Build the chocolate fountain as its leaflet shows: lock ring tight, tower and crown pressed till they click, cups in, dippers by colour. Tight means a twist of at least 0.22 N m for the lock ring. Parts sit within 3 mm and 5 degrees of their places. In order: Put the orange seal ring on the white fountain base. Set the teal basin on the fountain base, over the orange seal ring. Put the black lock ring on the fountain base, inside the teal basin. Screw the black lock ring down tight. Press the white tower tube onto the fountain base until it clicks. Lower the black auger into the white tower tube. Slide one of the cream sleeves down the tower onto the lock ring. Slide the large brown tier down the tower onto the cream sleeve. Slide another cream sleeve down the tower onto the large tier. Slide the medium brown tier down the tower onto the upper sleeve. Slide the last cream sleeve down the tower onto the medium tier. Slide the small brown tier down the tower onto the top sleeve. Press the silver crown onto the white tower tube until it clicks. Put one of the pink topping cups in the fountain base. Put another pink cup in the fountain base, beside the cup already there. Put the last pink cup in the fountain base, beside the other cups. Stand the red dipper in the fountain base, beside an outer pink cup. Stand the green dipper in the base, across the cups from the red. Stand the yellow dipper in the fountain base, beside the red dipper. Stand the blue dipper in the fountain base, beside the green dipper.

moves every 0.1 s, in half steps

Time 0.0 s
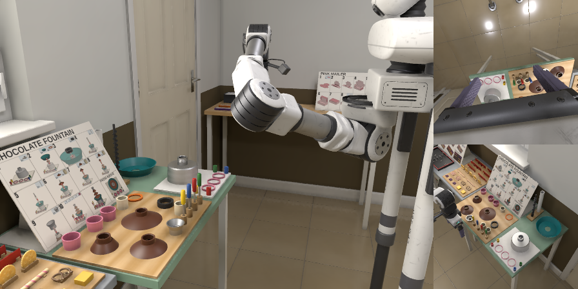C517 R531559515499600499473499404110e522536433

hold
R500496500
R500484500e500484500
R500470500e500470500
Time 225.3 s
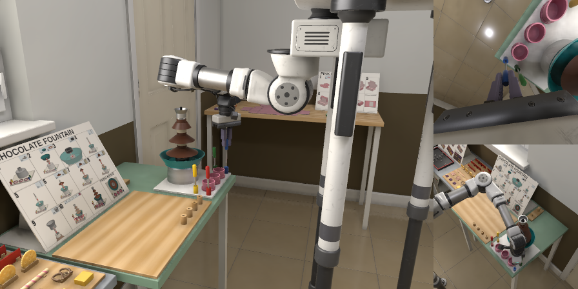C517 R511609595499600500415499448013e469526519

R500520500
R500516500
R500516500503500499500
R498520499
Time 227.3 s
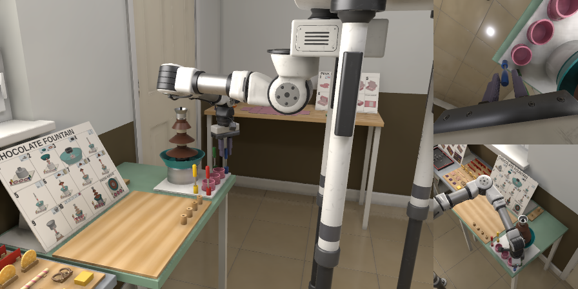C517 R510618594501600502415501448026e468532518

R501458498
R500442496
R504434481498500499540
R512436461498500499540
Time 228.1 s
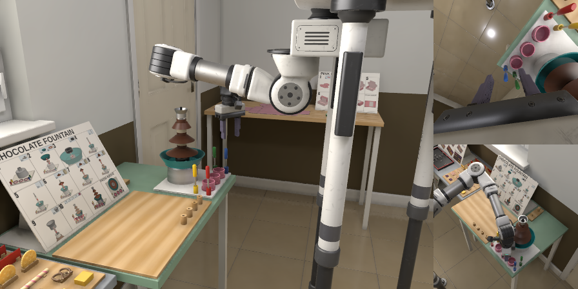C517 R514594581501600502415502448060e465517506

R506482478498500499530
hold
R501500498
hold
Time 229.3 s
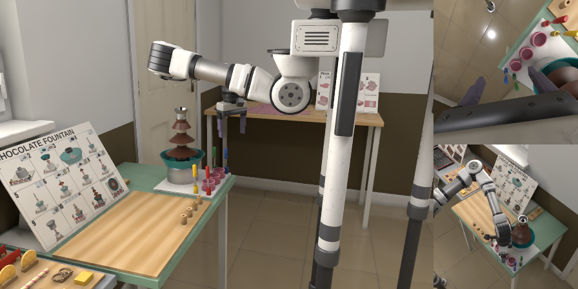C517 R515592578501600501415502448090e465516504

done
